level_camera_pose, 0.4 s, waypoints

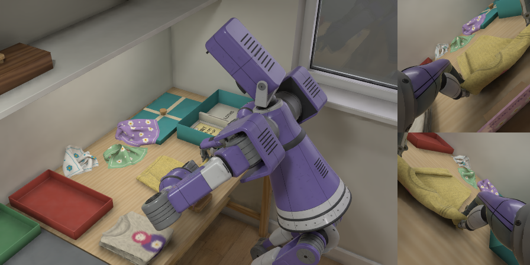R 33 1242 1640, -7 100 2, -93 -8 35, 0, tips 16 39 125, 22 53 126, 3 46 125, -12 47 121. L -103 1243 1425, -6 100 5, 72 7 -69, 0, tips 15 -37 125, 21 -53 126, 4 -50 126, -13 -47 121. Base. Camera 1281, 0 55 83, 100 0 0
R508811660493600502407492535000t500500500i500500500m500500500r500500500 L474811606494600505572507431000t500500500i500500500m500500500r500500500 B500500500

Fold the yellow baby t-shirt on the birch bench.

R510812659494600502406493535000t504537481i496477489m503491495 L476812605495600504572507431000t505463482i498524489m500510494
